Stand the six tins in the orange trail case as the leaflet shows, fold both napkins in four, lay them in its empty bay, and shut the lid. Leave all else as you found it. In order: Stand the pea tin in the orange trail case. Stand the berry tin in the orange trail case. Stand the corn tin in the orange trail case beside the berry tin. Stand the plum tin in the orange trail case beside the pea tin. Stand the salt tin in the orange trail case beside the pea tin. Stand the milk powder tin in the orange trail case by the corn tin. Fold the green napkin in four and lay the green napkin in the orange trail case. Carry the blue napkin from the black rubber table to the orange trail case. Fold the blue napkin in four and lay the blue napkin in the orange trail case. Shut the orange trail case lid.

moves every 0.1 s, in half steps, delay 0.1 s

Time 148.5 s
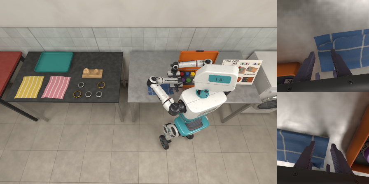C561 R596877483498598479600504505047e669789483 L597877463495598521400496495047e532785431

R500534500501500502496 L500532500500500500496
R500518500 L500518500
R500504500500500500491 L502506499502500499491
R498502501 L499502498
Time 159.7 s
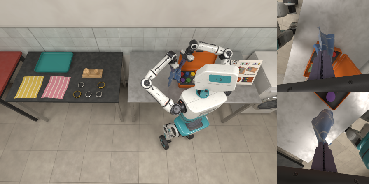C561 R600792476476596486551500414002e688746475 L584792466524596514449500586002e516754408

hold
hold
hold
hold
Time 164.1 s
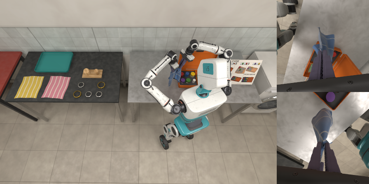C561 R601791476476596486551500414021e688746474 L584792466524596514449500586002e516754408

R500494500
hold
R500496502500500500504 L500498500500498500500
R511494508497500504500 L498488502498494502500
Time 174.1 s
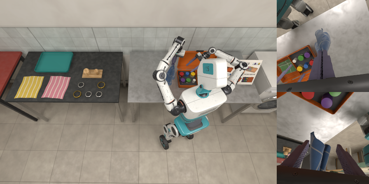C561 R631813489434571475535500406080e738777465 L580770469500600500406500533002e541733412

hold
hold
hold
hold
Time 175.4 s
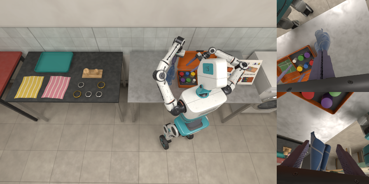C561 R631813489434571475535500406080e738777465 L580770469500600500406500533002e541733412

hold
hold
hold
hold
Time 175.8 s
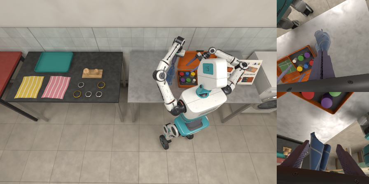C561 R631813489434571475535500406080e738777465 L580770469500600500406500533002e541733412

hold
hold
hold
hold
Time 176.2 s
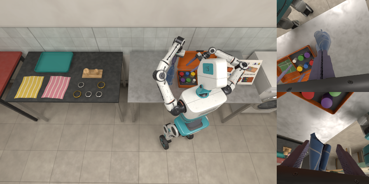C561 R631813489434571475535500406080e738777465 L580770469500600500406500533002e541733412

hold
hold
hold
hold
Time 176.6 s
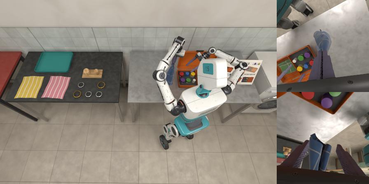C561 R631813489434571475535500406080e738777465 L580770469500600500406500533002e541733412

hold
hold
hold
hold
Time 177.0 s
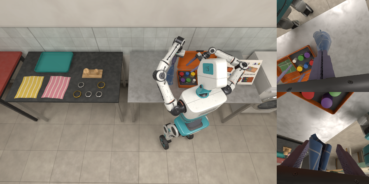C561 R631813489434571475535500406080e738777465 L580770469500600500406500533002e541733412

R496502499500502502500 L498502502500494500500
R492502499500506502497 L497502504500484500500
R492504499500506502500 L497500508500474500500
R490504498499506504500 L497500508500468500500
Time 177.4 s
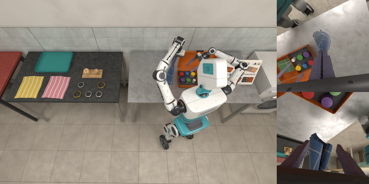C561 R630813488432570477533500406079e738778465 L579771470500600500403500525002e541733412

R488506498501508504500 L495502507500464500500
R484506499501512504495 L494502509500464500500
R480506499499514506500 L494500509500464500500e509492497
R480506499499514506500 L496500510500462500500e509490495
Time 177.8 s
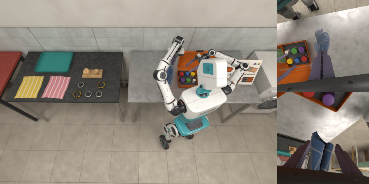C561 R627814488429568481527502404072e739778464 L578771471500600500400500502002e542732412

R482506497501514506500 L496500510500462500500
R480506497501514506495 L494502509500462500500
R478506498501514508500 L494502509500462500500
R480506499501514508497 L494502509502464500500
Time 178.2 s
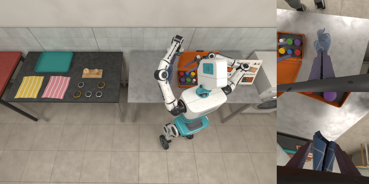C561 R623816488425565489517503401067e741779462 L577771473500600500404500473002e543731412

R480508497501514506500 L494502509502464500500
R480508497499514506497 L495500507500462500500
R480506499499514506500 L496500510500462500500e512494500
R480506499501514506497 L496502510500462500500e512494498
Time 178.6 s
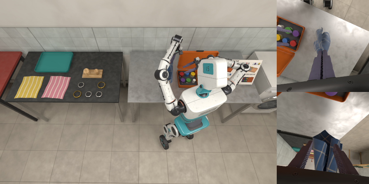C561 R618817487421561497506503400061e742780462 L576771475500600500415500447002e544731412

R480506499501514508500 L496502510500464500500e510496500
R480506499501516508497 L494500509500464500500
R480508499501516506500 L494500509500462500500
R480506497501514506500 L495502507500462500500
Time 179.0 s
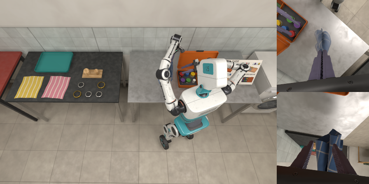C561 R614819487418557507494504400055e741780462 L575772477500600500434500425002e547730413

R480508499499514506500e495490507 L494502509500462500500
R480506499499514508495 L494502509502464500500
R480506497501514506500 L496502510502464500500
R481508495501514506497 L495500507500462500500
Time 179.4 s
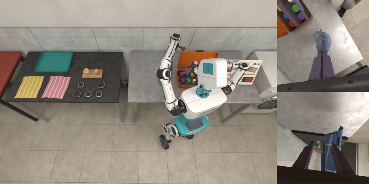C561 R609820487416552516483503401050e740779463 L574772479500600500458500409002e548730413

R482508499501514506500 L494502509500462500500
R482506499499514508500 L496502510500464500500e512496502
R482506499499514508500 L496502510500464500500e512496502
R484504499501514506495 L494500509500462500500e510498502
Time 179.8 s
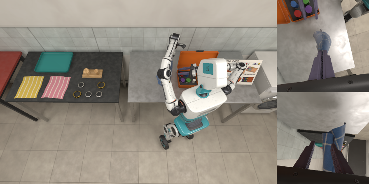C561 R605822486416548525473502404047e737782466 L573772481500600500485500401002e550730414

R484504499501514506500 L494502509500462500500
R484504499501512506500e481518515 L496500510502464500500
R488502500501508504500 L496500510502464500500
R492502499499506504500 L495500507500466500500
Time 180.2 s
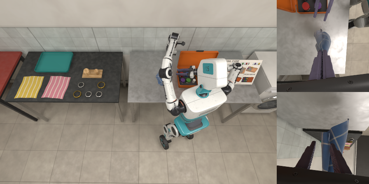C561 R601823486417544534463501407042e731787471 L572773483500600500517500402002e552730415

R494502499500506502500 L495502505500474500500
R494504499500506502497 L497502504500482500500
L500500502
L500500502500498500500
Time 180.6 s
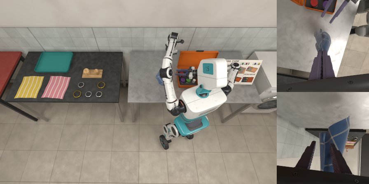C561 R600824485417543537459500409042e730789472 L571773484500600500534500406002e553730416

hold
L500500500
hold
hold
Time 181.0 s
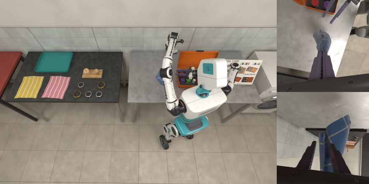C561 R600824485417542537459500409039e729790472 L571773485500600500535500406002e553730416

hold
hold
hold
hold
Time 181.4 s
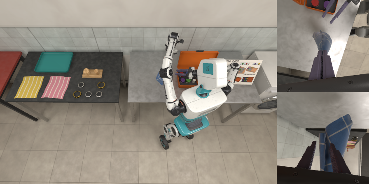C561 R600824485417542537459500409039e730790472 L571773485500600500535500406002e553730416

hold
hold
hold
hold
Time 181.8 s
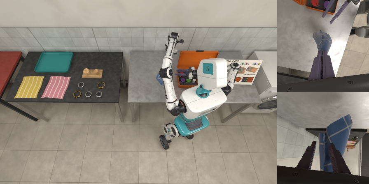C561 R600824485417542537459500409039e730790472 L571773485500600500535500406002e553730416

hold
hold
hold
hold
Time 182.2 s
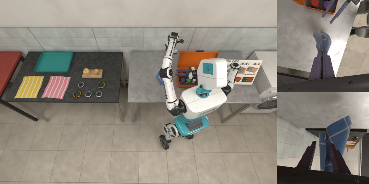C561 R600824485417542537459500409039e730790472 L571773485500600500535500406002e553730416

hold
hold
hold
hold
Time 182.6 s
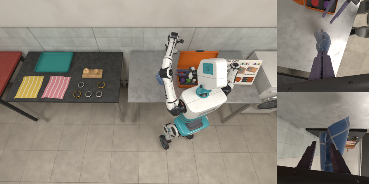C561 R600824485417542537459500409039e730790472 L571773485500600500535500406002e553730416

hold
hold
hold
hold
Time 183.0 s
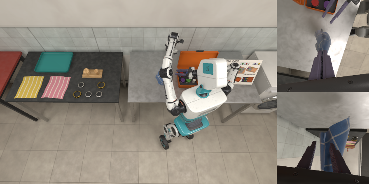C561 R600824485417542537459500409039e730790472 L571773485500600500535500406002e553730416

hold
hold
hold
hold
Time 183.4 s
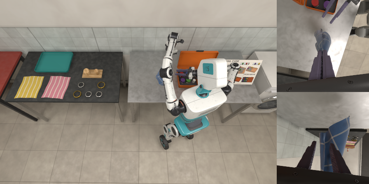C561 R600824485417542537459500409039e730790472 L571773485500600500535500406002e553730416

hold
hold
hold
hold
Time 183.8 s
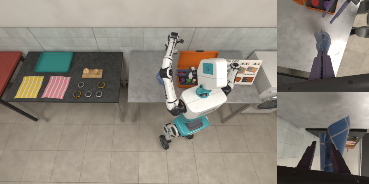C561 R600824485417542537459500409039e730790472 L571773485500600500535500406002e553730416

hold
hold
hold
hold
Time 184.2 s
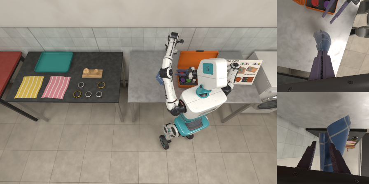C561 R600824485417542537459500409039e730790472 L571773485500600500535500406002e553730416

hold
hold
hold
hold
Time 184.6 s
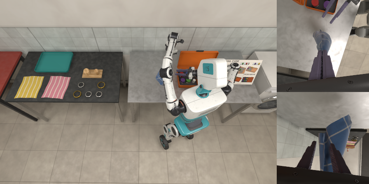C561 R600824485417542537459500409039e730790472 L571773485500600500535500406002e553730416

hold
hold
hold
hold
R487506504500508500500
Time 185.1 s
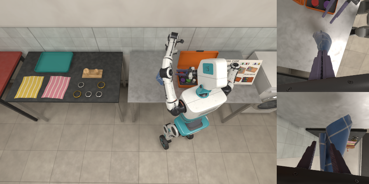C561 R600824485417542537459500409039e730790472 L571773485500600500535500406002e553730416

R472512508500514500500
R458520511500520500500
R451522512500526500500
R456518511500522500500
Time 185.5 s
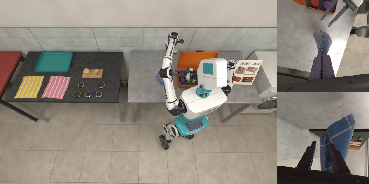C561 R594826487421543545451500413039e720794477 L571773485500600500535500406002e553730416

R466516510502514500497
R472514511
R476516512500502500490
R477514514e481500505
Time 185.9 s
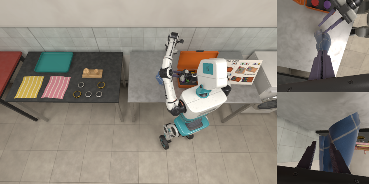C561 R586830490427542554441500419039e705800482 L571773485500600500535500406002e553730416

R480512513500500500484
R482510513
R482510511
hold
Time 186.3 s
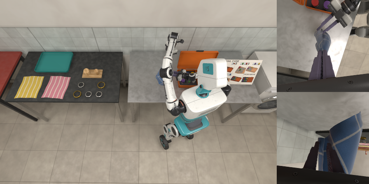C561 R581833493427542554440500420022e701801482 L571773485500600500535500406002e553730416

R498502502
hold
R500500500500500500493
hold
